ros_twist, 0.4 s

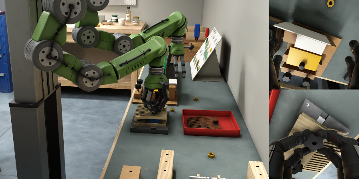R 367 32 89, 0 0 -100, -82 -57 0, 8, tips 19 -12 145, 18 12 145, -18 12 145, -18 -12 145. L 443 406 144, 0 0 -100, 32 -95 0, 126, tips 18 74 147, 18 -74 147, -18 -74 147, -18 74 147. Base. Camera 444 -1295 620, -11 94 -32, 99 12 1

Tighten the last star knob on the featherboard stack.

right_twist: {linear: {x: -0.001, y: -0.001, z: 0.000}, angular: {x: 0.00, y: -0.01, z: -2.10}}
right_gripper: {position: 0.000}
right_thumb: {thumb_x: 0.002, thumb_y: -0.012, thumb_z: 0.008}
right_index: {index_x: 0.000, index_y: 0.016, index_z: 0.013}
right_middle: {middle_x: 0.000, middle_y: 0.014, middle_z: 0.010}
right_ring: {ring_x: 0.000, ring_y: -0.016, ring_z: 0.013}
left_twist: {linear: {x: 0.000, y: 0.000, z: 0.000}, angular: {x: 0.00, y: 0.00, z: 0.00}}
left_gripper: {position: 0.126}
left_thumb: {thumb_x: 0.000, thumb_y: 0.000, thumb_z: 0.000}
left_index: {index_x: 0.000, index_y: 0.000, index_z: 0.000}
left_middle: {middle_x: 0.000, middle_y: 0.000, middle_z: 0.000}
left_ring: {ring_x: 0.000, ring_y: 0.000, ring_z: 0.000}
cmd_vel: {linear: {x: 0.000, y: 0.000}, angular: {z: 0.000}}
